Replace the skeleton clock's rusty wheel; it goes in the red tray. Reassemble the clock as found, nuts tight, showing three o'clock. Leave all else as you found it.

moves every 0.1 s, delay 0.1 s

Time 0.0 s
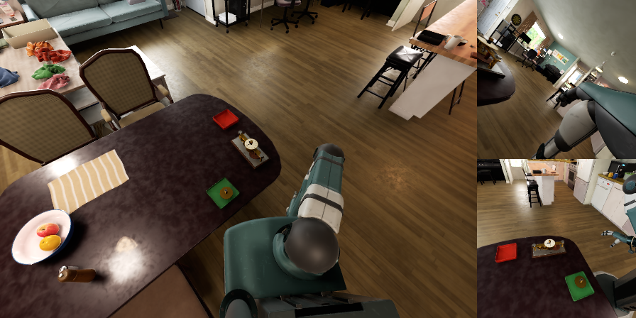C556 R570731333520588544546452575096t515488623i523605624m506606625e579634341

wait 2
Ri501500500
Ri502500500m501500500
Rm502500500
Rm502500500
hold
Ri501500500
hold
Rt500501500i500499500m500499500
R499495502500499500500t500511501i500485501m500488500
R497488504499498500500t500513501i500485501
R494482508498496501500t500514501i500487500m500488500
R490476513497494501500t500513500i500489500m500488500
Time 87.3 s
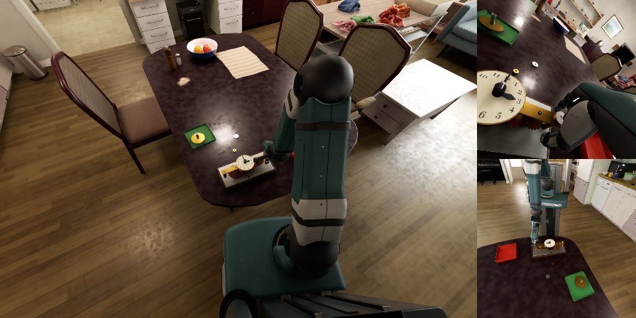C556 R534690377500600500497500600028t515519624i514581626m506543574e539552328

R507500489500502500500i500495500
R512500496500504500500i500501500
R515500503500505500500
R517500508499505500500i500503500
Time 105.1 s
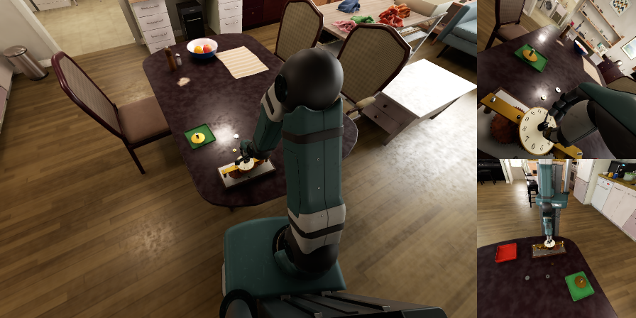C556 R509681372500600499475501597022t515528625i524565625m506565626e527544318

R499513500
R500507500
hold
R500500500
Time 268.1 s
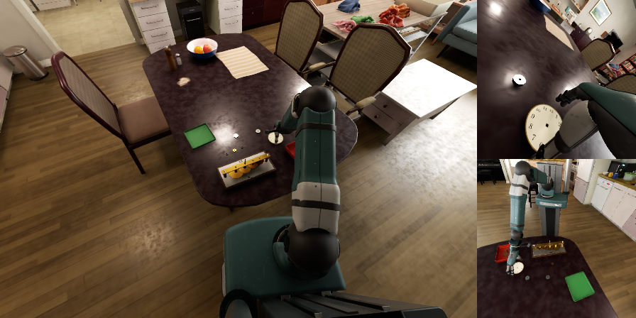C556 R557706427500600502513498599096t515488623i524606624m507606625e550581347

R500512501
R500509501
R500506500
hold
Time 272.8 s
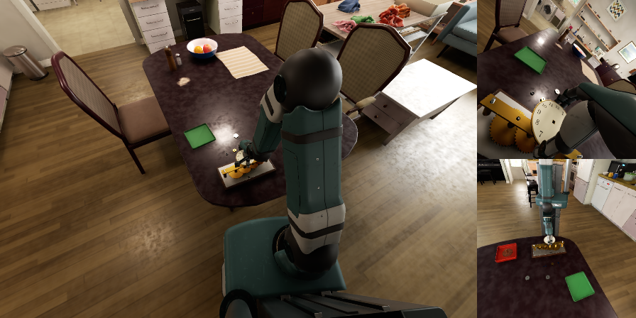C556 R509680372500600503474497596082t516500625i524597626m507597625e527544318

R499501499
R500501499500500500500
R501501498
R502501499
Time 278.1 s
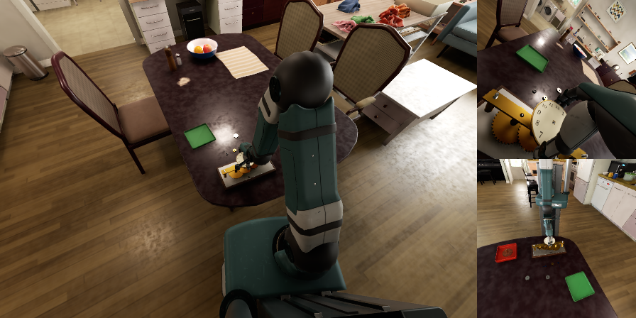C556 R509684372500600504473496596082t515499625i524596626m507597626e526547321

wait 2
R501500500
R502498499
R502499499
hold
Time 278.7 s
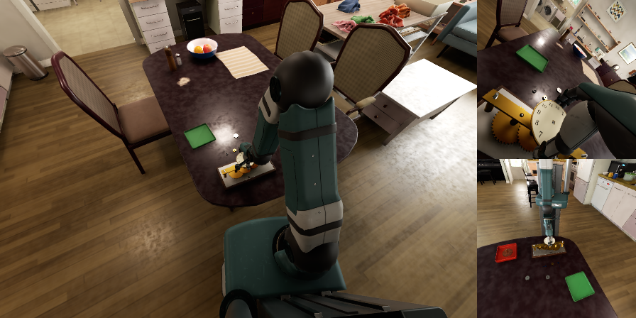C556 R509683372500600504473496596082t516499625i524596626m507596626e526547321

R499501499
R498501499500499500500
R500500500500500500500
R502500502
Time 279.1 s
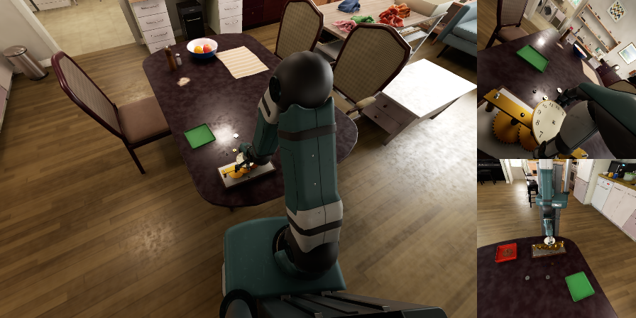C556 R508684372500600504472496596082t515499625i524596626m507597626e526547321

R500500501
R498500500500499500500
R499500501500500500500
R502500502
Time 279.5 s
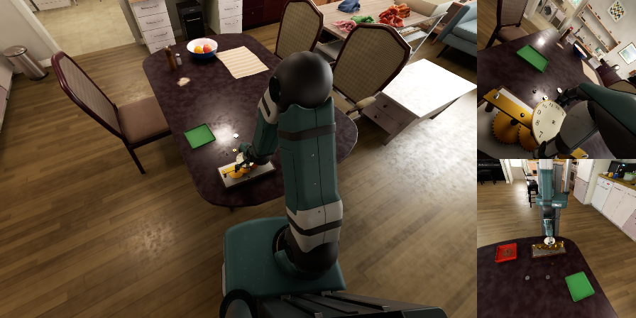C556 R508684372500600504472497596082t515499625i524596626m507597626e526547321

R502501501t502524500m499489499
R500502500
hold
hold
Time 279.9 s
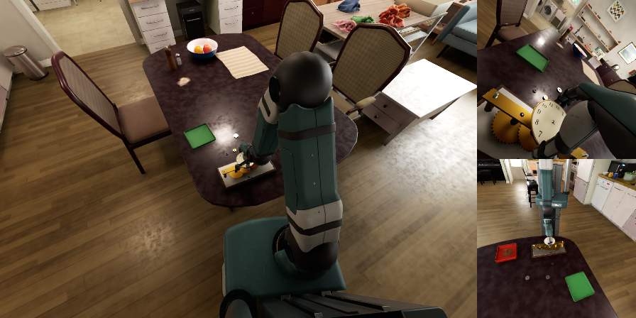C556 R509684372500600504473497596082t517499625i524596626m506596625e526548322

hold
R500503500t499524500m501490500
R500507500
R500509500
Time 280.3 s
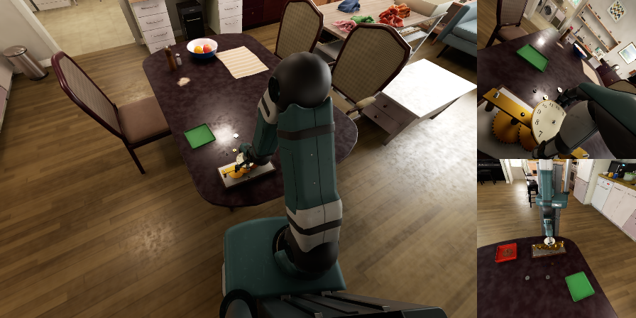C556 R509685372500600504473496596082t517499625i523596626m506596625e526548322

R500509500
R500508501
R500508501
R500507501
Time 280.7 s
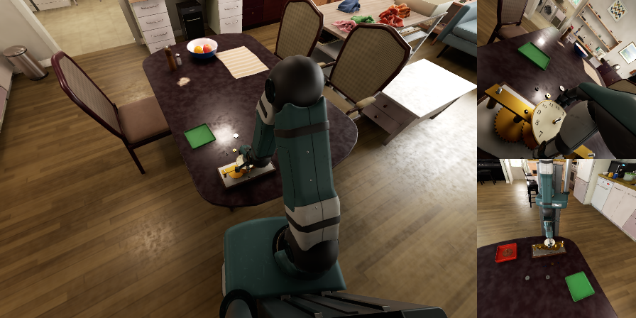C556 R509689372500600504473497596082t516499625i523596626m507597625e525551325

R500505501
hold
hold
hold
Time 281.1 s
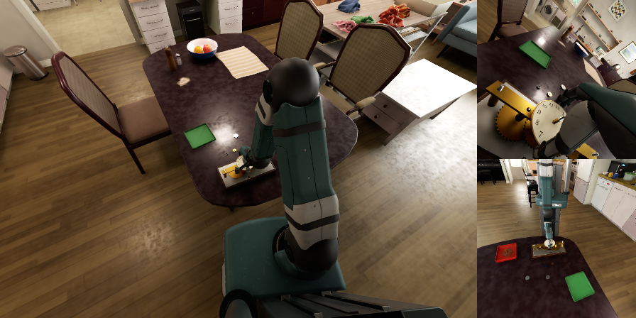C556 R509691372500600504473497596082t516499625i523596626m507597625e524553327

Rt499512501i500494501m500495500
Rt500501500i500500501m500499500
Rt500498500i500502500m500502500
Rt500496500i500504500m500504500
Rt500491499i499506499m500509500
Rt500491498i500507498
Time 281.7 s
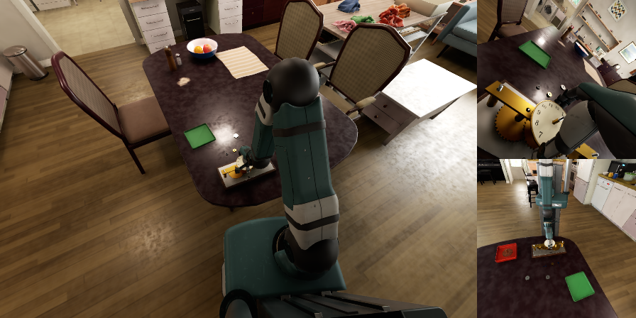C556 R509691372500600504473496596090t516495624i524600626m507600625e524553327

Rt500494499i500505499
hold
hold
Rt500501500
hold
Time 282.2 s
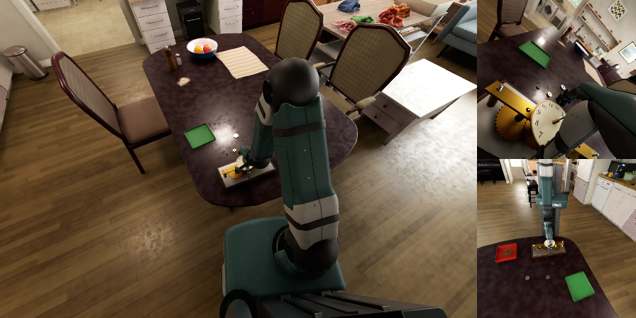C556 R509691372500600504473496596096t516488623i524606624m507606625e524553327

hold
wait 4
R500495500
R500487500
R500481499
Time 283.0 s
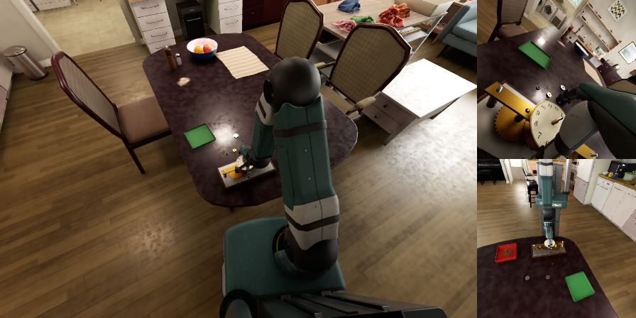C556 R509689372500600504473496596096t516488623i524606624m507606625e524552327

R500480499
R500480500
R500480501
R501484500
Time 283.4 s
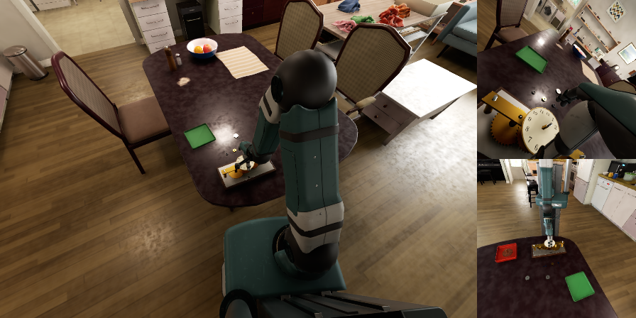C556 R508681372500600504473496596096t516488623i524606624m507606625e526546320

R501492500
hold
hold
hold
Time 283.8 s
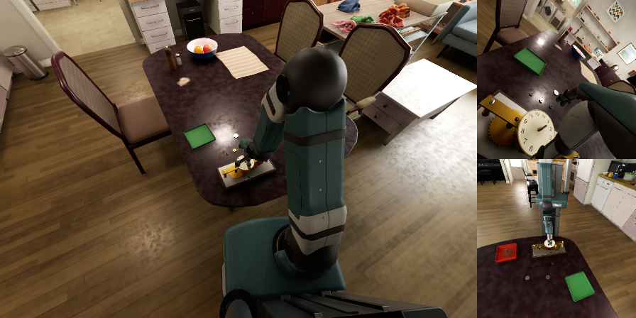C556 R509678372500600504473496596096t516488623i524606624m507606625e527543316

hold
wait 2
R500495505t500514502i500489501m500492500
R501491511500501500500t500518502i500485501m500488500
R502497521499502500500t499516501i500487500m500488500
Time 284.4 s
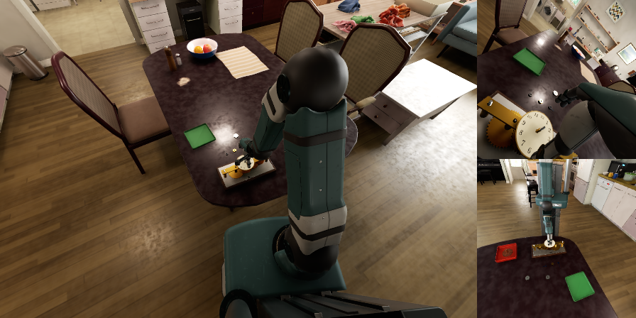C556 R509676374500600504473496596091t516495624i523599626m507602625e528543315

R502507529499503500500t499512500i500489500m500488500
R503517537499503500500t500512500i500488500m500488500
R504523541499504500500t500513500i500487500m500488500
R504527542499504500500t500512500i500488500m500488500
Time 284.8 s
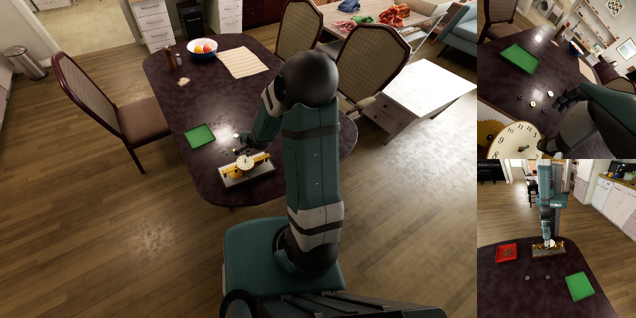C556 R510681387500600502477498597057t515512625i523583625m507586625e528547321

R504530541499503500500t500510500i500488500m500488500
R504532538499503500500t500509500i500488500m500488500
R504532535t500508500i500495500m500488500
R503530529500502500500t500504500i500496500m500494500
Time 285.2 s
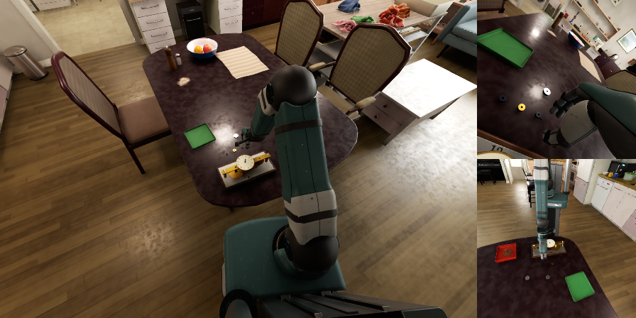C556 R511694404500600499482501598030t515525625i524568625m507571626e528561335

R502526522t500500499m500499500
R502522514t501506498i500494499m500497499
R502518508t500500499i500499500m500499500
R501510504t501508498i500497499m500495498
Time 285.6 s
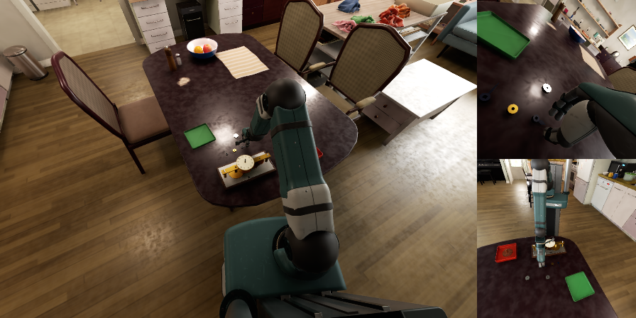C556 R512705412500600499483501599020t515530624i524563625m507566625e528573343

Rt501514496i499494498m499493497
R500500500t502519494i499491497m499491496
Rt499493502i500504501m500503501
R499501499i501507502m501506503
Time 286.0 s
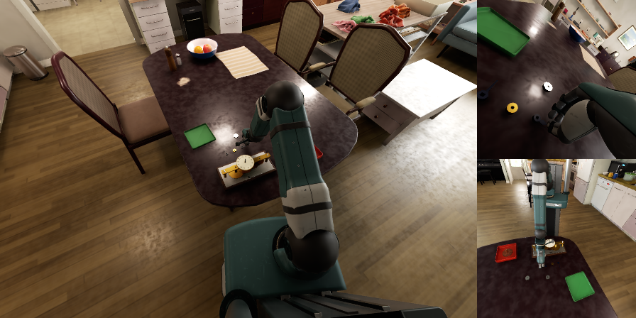C556 R512706413500600499483501599000t517544619i523557623m506558622e527576345

R491505498500499500500
R484510497500497500500m500502501
R486512497
R491510498500499500500
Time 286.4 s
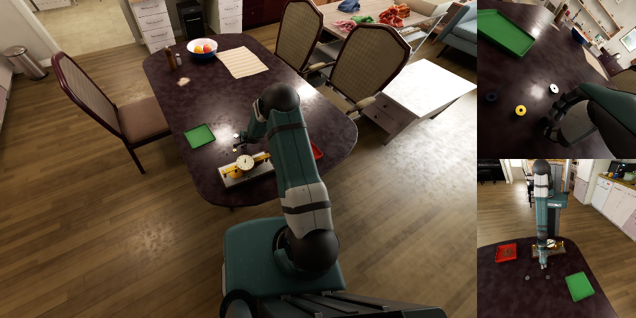C556 R508709412500600499481501598021t515529624i524565625m506565625e526578345

R496505499
R498502499500500500500
hold
hold
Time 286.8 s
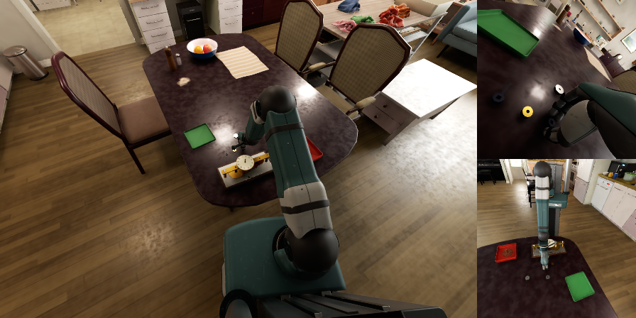C556 R507711412500600499480501598021t515528624i524565625m506565625e524580346

Rt500504500i500496500m500496500
hold
Rt500504500i500496500m500495500
Rt500504500i500495500m500495500
Ri500495500m500495500
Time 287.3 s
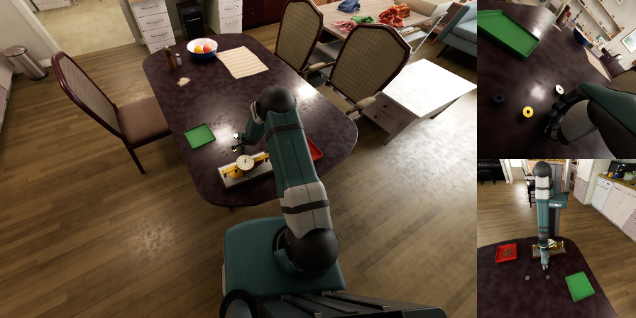C556 R506711412500600499480500598015t515532624i524562625m506561625e524580346

Rt500503500i500495500m500495500
Rt500499500i500494500m501500500
Ri500496500m500501500
Rt500507498i499497498m500497498
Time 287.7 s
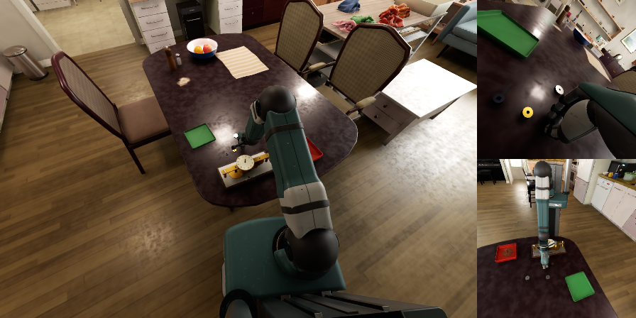C556 R506711412500600500480500598009t515533625i524557626m506557626e524580346

Rt501515496i498496497m499493497
Rt502519494i498493497m499491496
hold
R501500500t502516494
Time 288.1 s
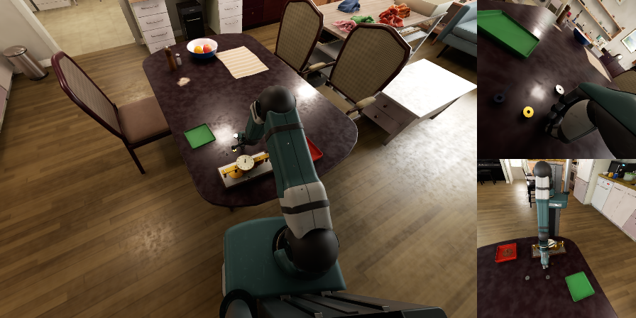C556 R506711412500600499480501598007t515535624i524557625m506556625e524580346

R501499500
R501496500i498492497
R500491498
R500485495
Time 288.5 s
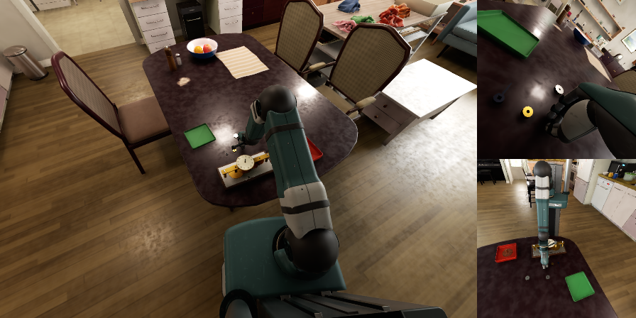C556 R507710412500600499480501598006t516536624i524557626m506556625e524579345

R501479490500501501500
R502475485499502501500
R502470479499502501500t501514495
R502467473499502502500
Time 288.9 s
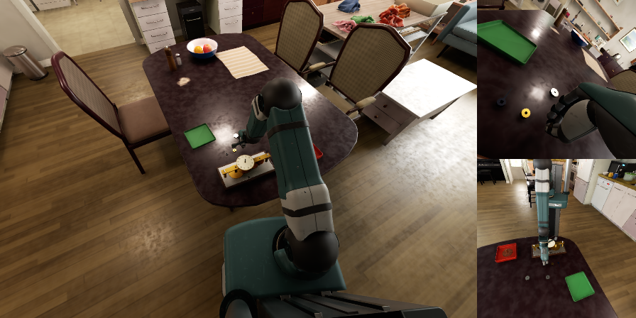C556 R507702408499600499481501598006t515536624i524557626m506556625e525571341

R503465469499502502500
R503466466499503502500
R503467464498503503500
R503469464498503503500
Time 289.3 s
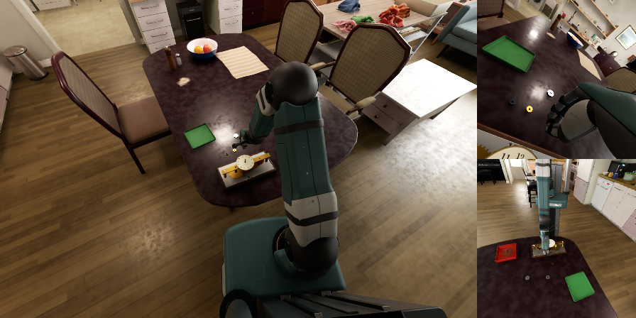C556 R508687395496600499485501599006t515536624i524557626m506556625e527555330

R502474465498502502500
R502480467498502502500
R502490471499502502500
R502499476499502502500
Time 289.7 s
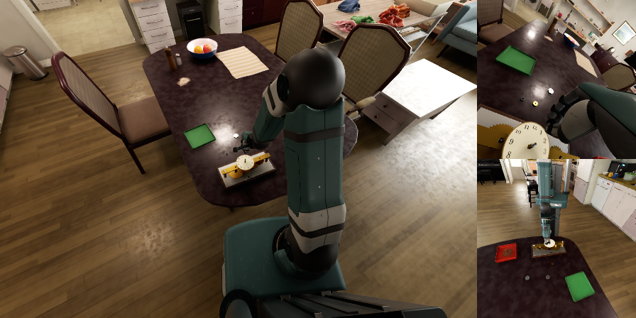C556 R509676380492600497488502599006t515536624i524557626m506556625e529543317

R501507485
R500510493
R500508498
hold
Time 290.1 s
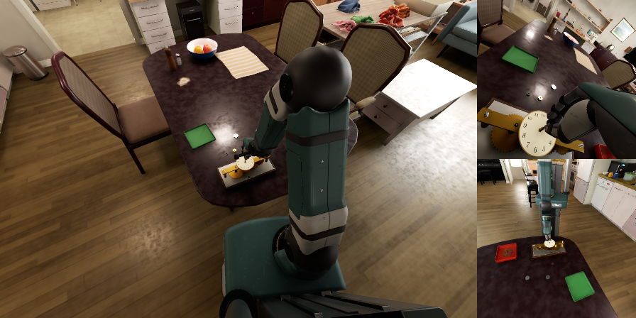C556 R509678372490599496490503599006t515536624i524557626m506556625e528543316

R500500500
Rt500514495
hold
R500503500500499500500
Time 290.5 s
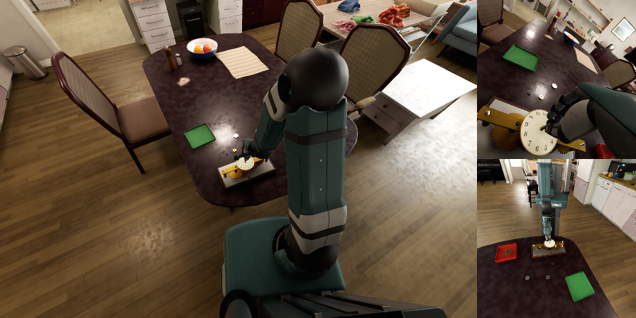C556 R509678372490599496490503599006t515536624i524557626m506556625e528543316

R499505500500498499500
R499505501
R500503501
R500501500
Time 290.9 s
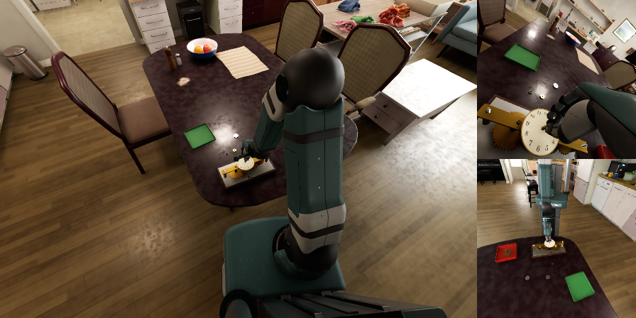C556 R509680372491600496488503599006t515536624i523557625m506556625e528544318

hold
R500500499
R500501499501500500500
R501501499
R501500500
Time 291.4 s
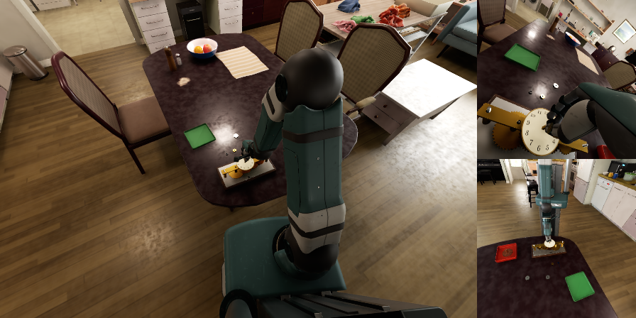C556 R509681372491600497488502599006t515536624i523557625m506556625e528544318

R501500501
hold
R500501501
R499502500
